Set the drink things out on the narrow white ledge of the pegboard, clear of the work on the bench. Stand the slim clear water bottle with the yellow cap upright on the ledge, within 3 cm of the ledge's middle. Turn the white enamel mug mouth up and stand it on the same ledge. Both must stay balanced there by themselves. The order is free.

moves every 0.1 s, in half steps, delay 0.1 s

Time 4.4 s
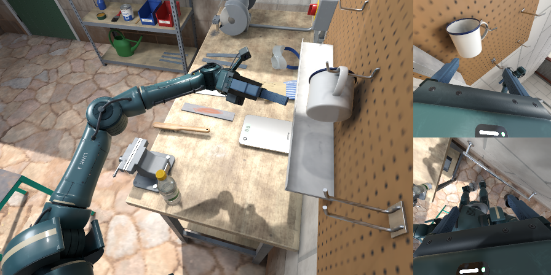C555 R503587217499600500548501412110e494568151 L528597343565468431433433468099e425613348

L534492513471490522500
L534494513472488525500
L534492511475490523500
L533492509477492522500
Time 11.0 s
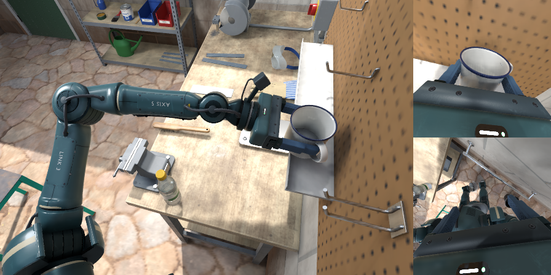C555 R504587217499600500548500412110e494568151 L546604323596517477477499403082e419593341

hold
L519502496
L535504491498502498500
L537514490
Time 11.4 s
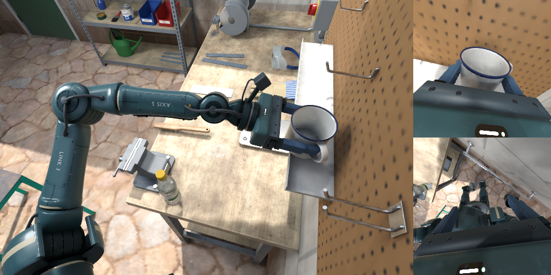C555 R503587217499600500548500412110e494568151 L548604323596517477477499403082e421593341

L524522495
L511526498
L502526498
L502522498
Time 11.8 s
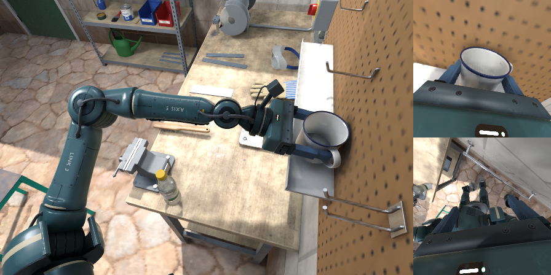C555 R503587217499600500548500412110e494568151 L553608322596516476476499403082e426596341

L500520500
L500512500
hold
hold
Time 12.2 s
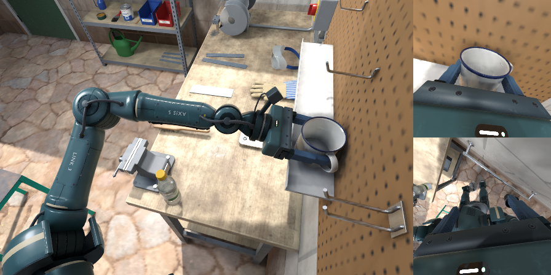C555 R503587217499600500548500412110e494568151 L554612321596516476476499403082e427599342

hold
L500504500500500502510
L500504500500500500509
L500500500500500500500
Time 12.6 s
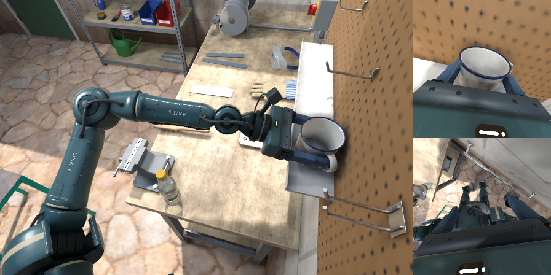C555 R503587217499600500548500412110e494568151 L553612321596516476476499403087e427599342

hold
L485496503
L461492510
L435488519
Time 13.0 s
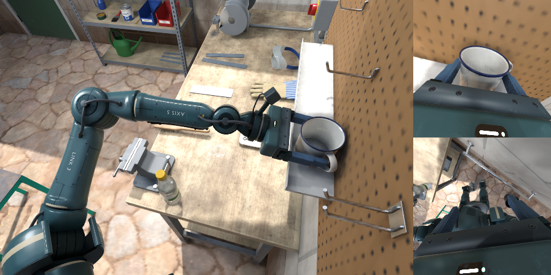C555 R504587217499600500548501412110e494568151 L551612322596516476476499403091e426599343

L417486525
L414494527504504501500
L422508528510510502500
L437522527516516503500
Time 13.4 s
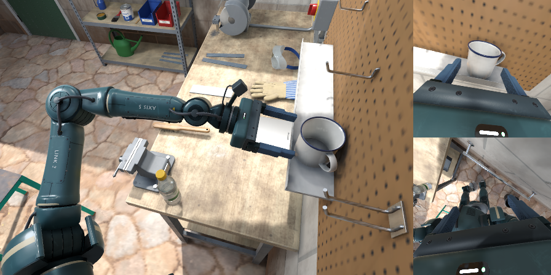C555 R503587217499600500548501412110e494568151 L535610326595516475475500403091e410599346

L447528525522522505500
L457532521525526505500e477536513
L458536522525528505500
L457540521525530507500
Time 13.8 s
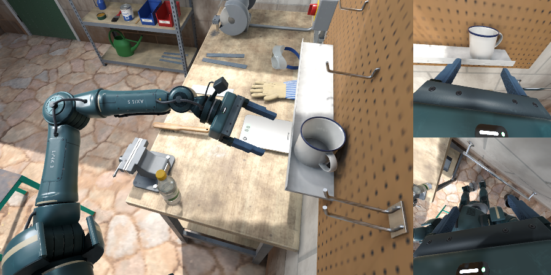C555 R503587217499600500548501412110e494568151 L524617331590525464459514410091e401607349

L456544525523530509500
L454546525523530509500
L450550524522530511500
L447554525520530512500
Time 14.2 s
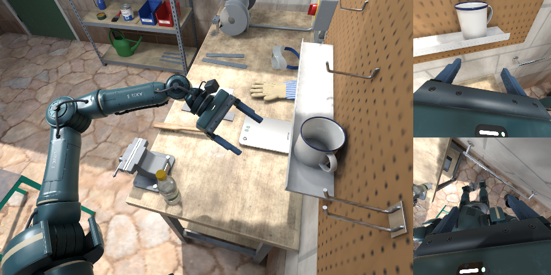C555 R503587217499600500548501412110e494568151 L514626336579537451440525424091e398613351

L443558529520530512500
L439564528517530514500
L432568528515532516500e496508501
L426572529511532517500e498506502
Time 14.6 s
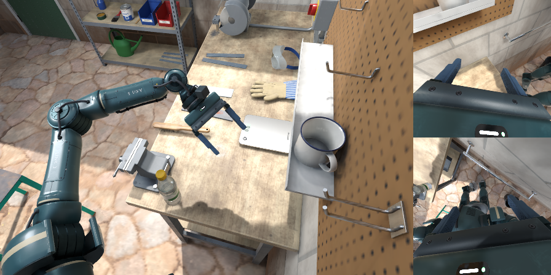C555 R503587217499600500548501412110e494568151 L504637341565549442425528440091e397616352

L422572528508532518500
L419578525504532519500
L417576523498530518500
L414574520494530517500
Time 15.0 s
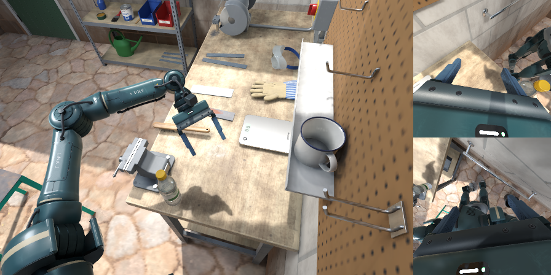C555 R503587217499600500548501412110e494568151 L486654347541560431409520463091e396619352

L412574518488528516500
L414572512485526513500
L412572508479526512500
L416568500475526511500
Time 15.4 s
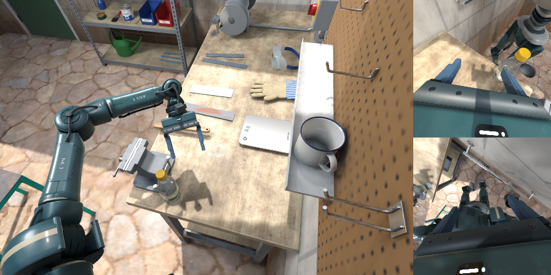C555 R503587217499600500548501412110e494568151 L467669350520557420402508481091e396624353

L423564496472524508500
L433560490472520504500
L448550485475516503500
L466534487481512502500
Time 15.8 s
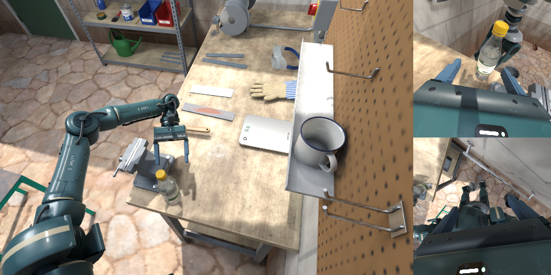C555 R503587217499600500548501412110e494568151 L453681349505542409400501494091e397631354

L485516493
hold
L500500500500500500500
L500500500
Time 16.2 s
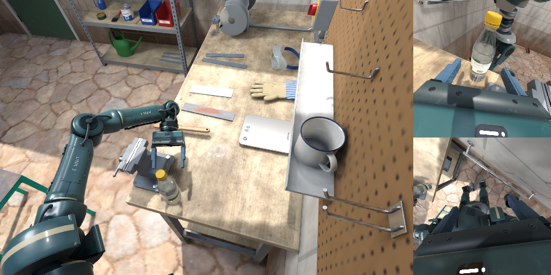C555 R503587217499600500548501412110e494568151 L448685347500534406400500500091e399633354

hold
L503508488500504500506
L503524468498510500500
L501536449496516501500
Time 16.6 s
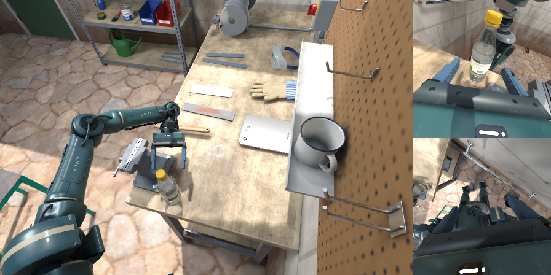C555 R503587217499600500548500412110e494568151 L449687346499534406400500502097e399633354

L498536442494518501500
L496530442496516501500
L495524446498510500500
L494520454
